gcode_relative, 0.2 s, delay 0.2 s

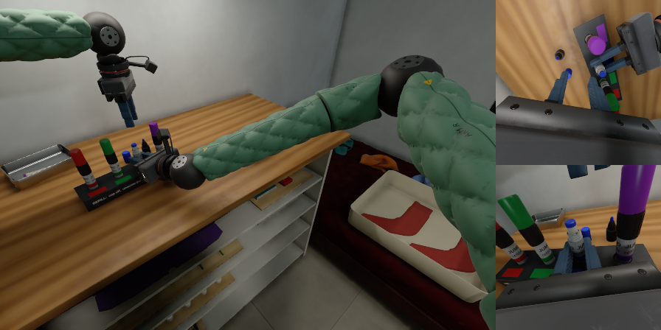R 700 311 57, 53 83 -17, 84 -54 0, 20. L 751 320 154, 1 0 -100, -98 -18 -1, 36. Base. Camera 150 3 437, 80 -1 -60, -1 -100 0

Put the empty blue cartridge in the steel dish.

T1 G91 G1 X0.5 Y0.1 Z-0.5 A0.0 B0.0 C0.0 S0.5
T2 G91 G1 X-7.3 Y-2.5 Z-29.0 A0.1 B0.1 C0.4 S35.7
